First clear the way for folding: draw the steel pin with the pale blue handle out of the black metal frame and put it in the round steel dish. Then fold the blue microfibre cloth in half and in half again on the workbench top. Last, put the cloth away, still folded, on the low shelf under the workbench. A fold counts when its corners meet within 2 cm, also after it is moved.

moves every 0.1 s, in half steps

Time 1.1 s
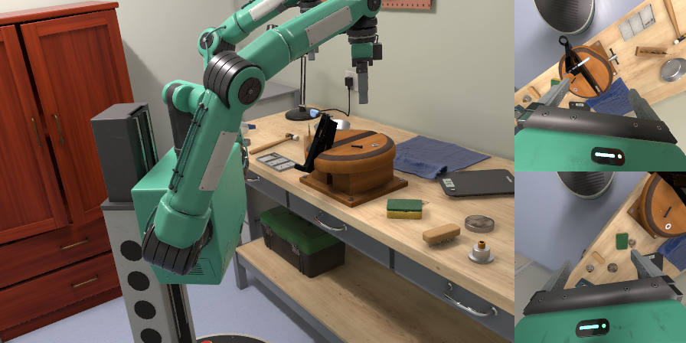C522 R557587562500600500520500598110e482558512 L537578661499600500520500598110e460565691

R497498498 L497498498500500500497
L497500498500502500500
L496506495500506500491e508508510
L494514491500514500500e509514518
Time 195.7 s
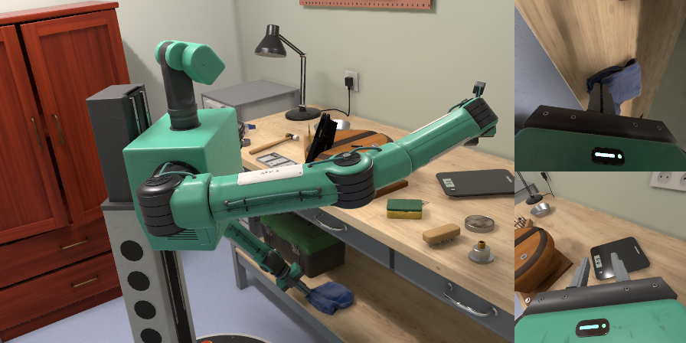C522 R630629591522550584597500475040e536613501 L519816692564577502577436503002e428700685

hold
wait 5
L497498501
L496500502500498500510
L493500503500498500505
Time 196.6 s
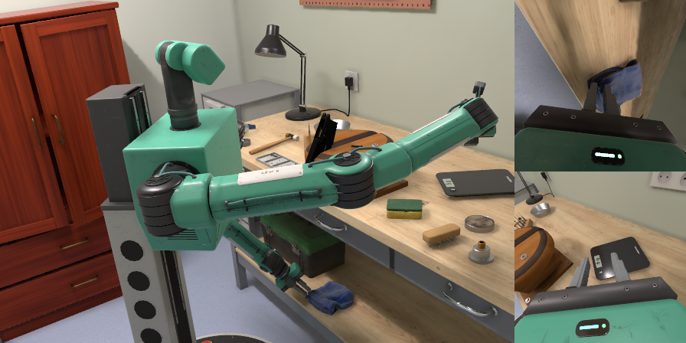C522 R630629591522550584597500475040e536613501 L518817693564577503577436503012e428700685

L494500501
L497498501500500500504
L503496499500500500516
L504492501
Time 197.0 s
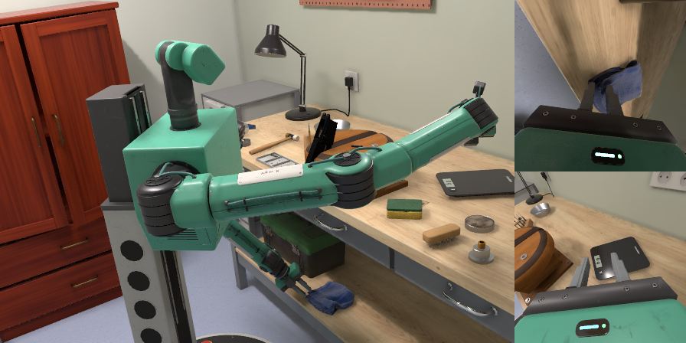C522 R630629590522550584597500475040e536613501 L518817693564577503577436503020e428700685

L504492501
L503494499
L501494498
L497494498
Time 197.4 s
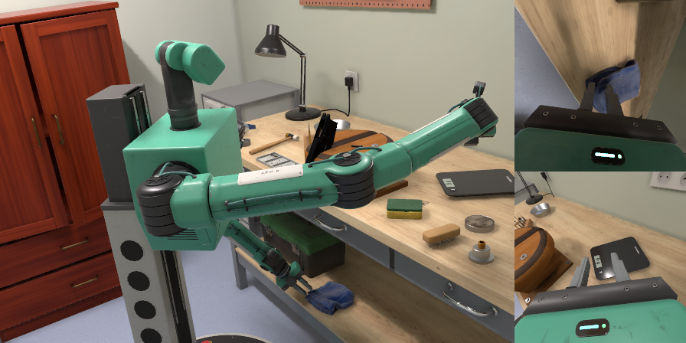C522 R630629591522550584597500475040e536613501 L519816693564577503577436503020e428699686

L489496498
L486496495
L486494495
L488494496
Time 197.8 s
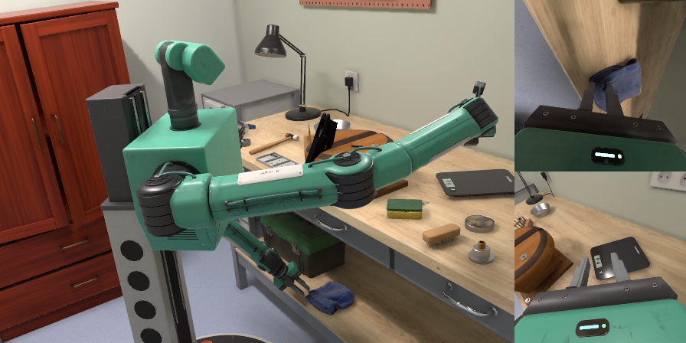C522 R630629591522550584597500475040e536613501 L516815692564577503577436503020e426699685

L489496498
hold
hold
hold
L496498499
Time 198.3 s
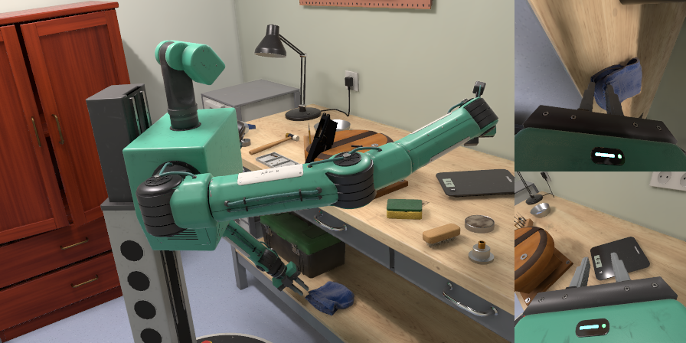C522 R630629590522550584597500475040e536613501 L515815692564577503577436503020e424698685

L492498497
L489500495
L486500493
L485502490499498497500
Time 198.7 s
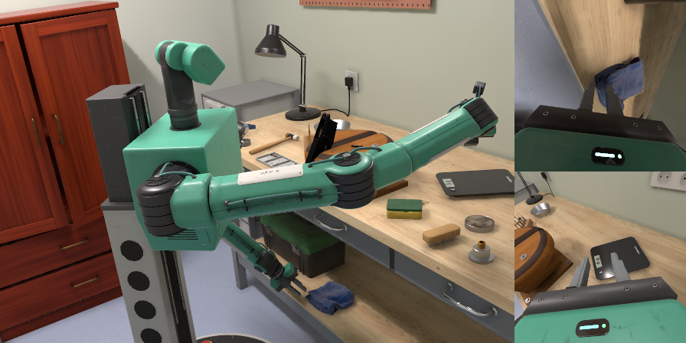C522 R630629591522550584597500475040e536613501 L513815691564577503577436503020e423698684

L486504488501496496500
L488508489501494496500
L491508492501492496500
L493506493501492496500
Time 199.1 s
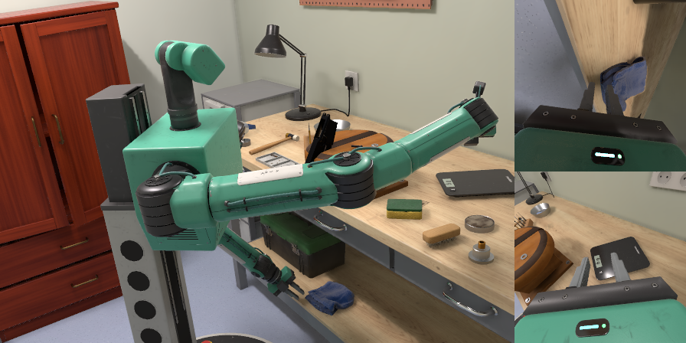C522 R630629590522550584597500475040e536613501 L510817689566575506574434507020e420701676

L495504494
hold
hold
hold
L503498499500498500500
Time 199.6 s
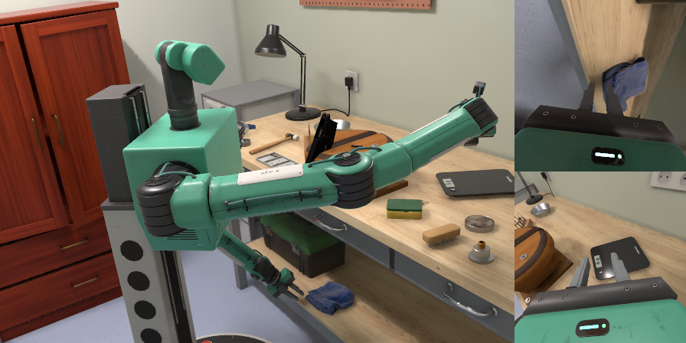C522 R630629591522550584597500475040e536613502 L510818688567574507574433508020e419703672

L504500501500496500496
L506502499501496498500
L506502499499496497500
L507502500499496497497
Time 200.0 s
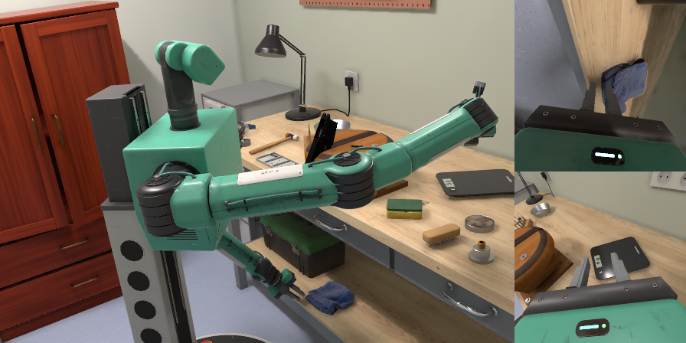C522 R630629590522550584597500475040e536613501 L512818688567574509573432510013e420704670

L509502501
L510504500
L512504501
L512502501
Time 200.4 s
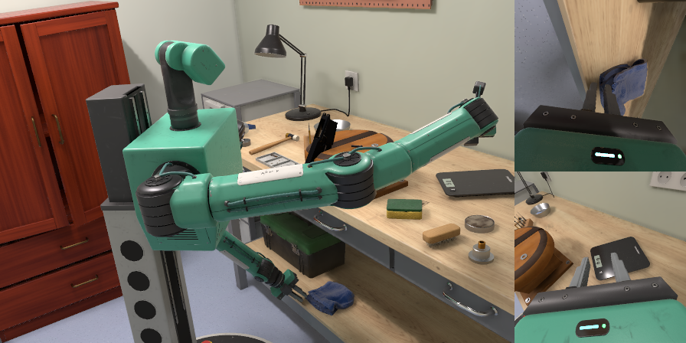C522 R630629590522550584597500475040e536613501 L514820689567573509573432510013e422706669

L509502501
L509502501
L509500501
L509498501
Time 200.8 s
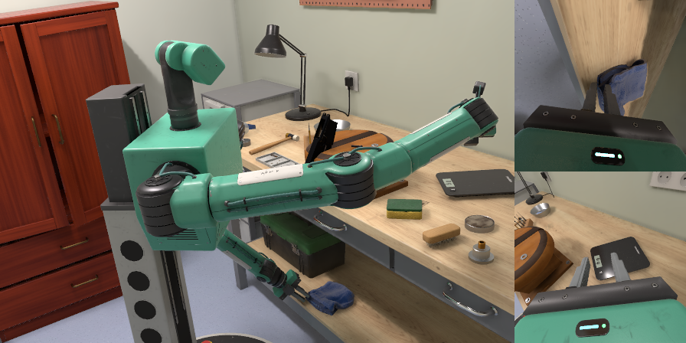C522 R630629591522550584597500475040e536613501 L516820689567573509573432510013e424706670

hold
L503498499
hold
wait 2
L498498499501500498496
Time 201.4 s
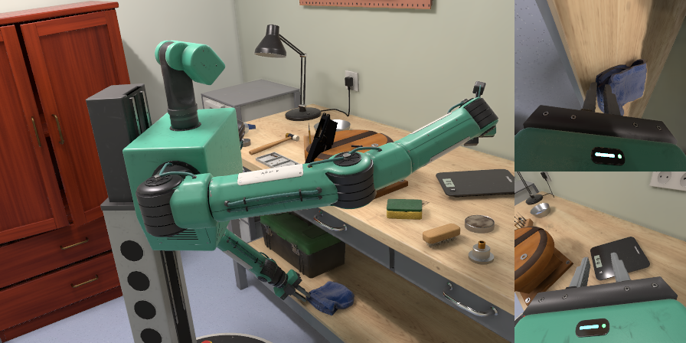C522 R630629590522550584597500475040e536613501 L517820689567573509573432510013e425707670

hold
L498500499500500500497
hold
L500498500500500500506
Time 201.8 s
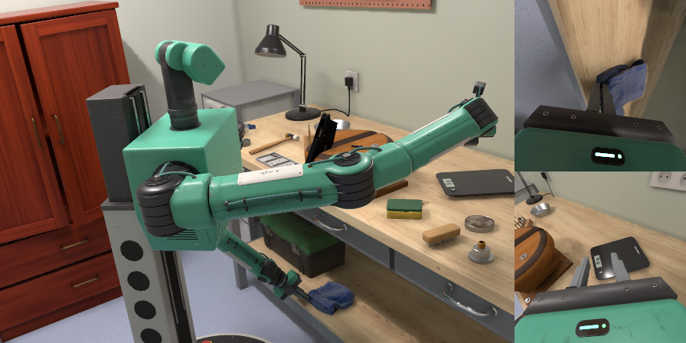C522 R630629590522550584597500475040e536613501 L517821689568573509572432510004e425707669

hold
hold
L498498499500500500497
hold
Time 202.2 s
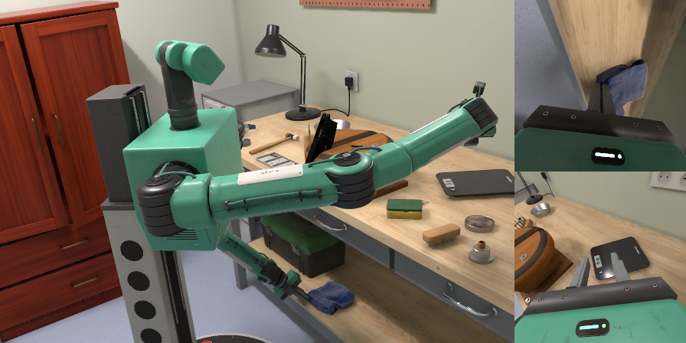C522 R630629591522550584597500475040e536613501 L517820689568573509572432510002e425707669

L500498500500500500506
hold
hold
L498498499500500500497
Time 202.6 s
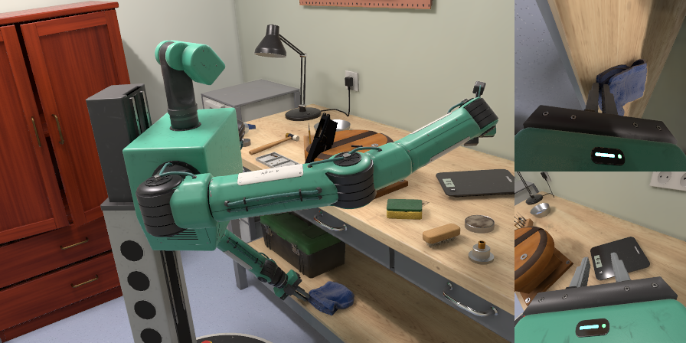C522 R630629591522550584597500475040e536613501 L517820689567573509573432510005e425707670

L497498501
L497500501
hold
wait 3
L498496499
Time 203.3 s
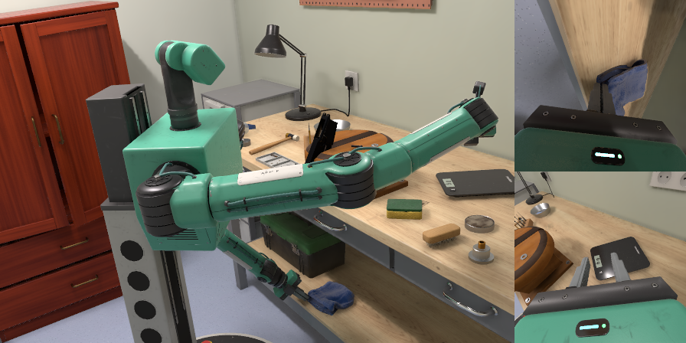C522 R630629590522550584597500475040e536613501 L516821689567573509573432510002e425707670

L497494501
L499492502
L499492502
L499492502
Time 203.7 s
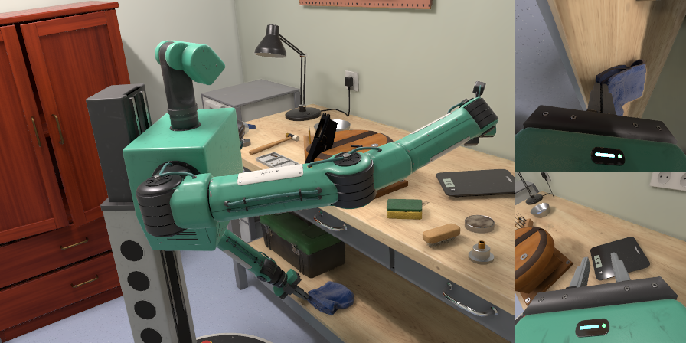C522 R630629591522550584597500475040e536613501 L516820689567573509573432510002e424706670

hold
hold
hold
L499496502
L498494503
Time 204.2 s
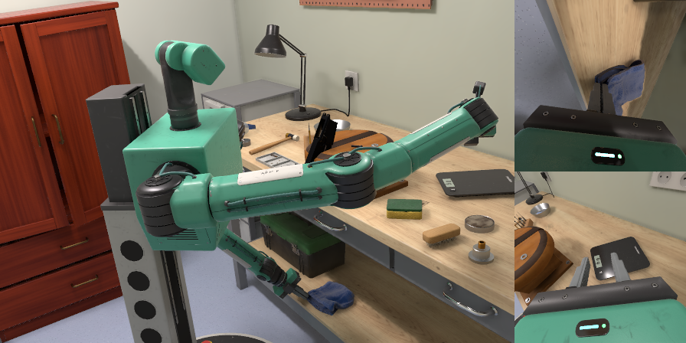C522 R630629590522550584597500475040e536613501 L516819690567573509573432510002e424706671

L495494507
L497494508
L499494509
L498496511501500498500
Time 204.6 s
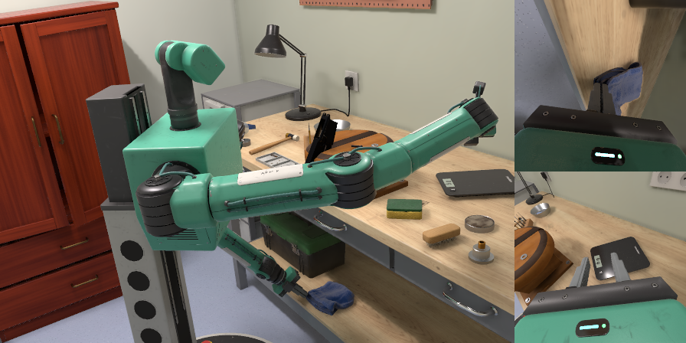C522 R630629591522550584597500475040e536613501 L516818692567573509573432510002e423705672

L498498511
L498498511
L499496509
L498498506
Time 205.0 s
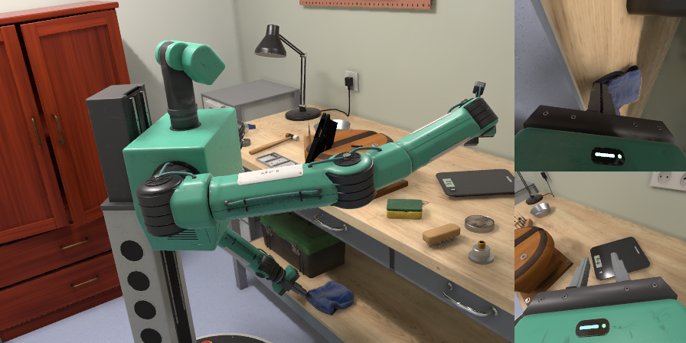C522 R630629591522550584597500475040e536613501 L515818694568573509572432510002e423705673

hold
hold
hold
L500498500500500500506
hold
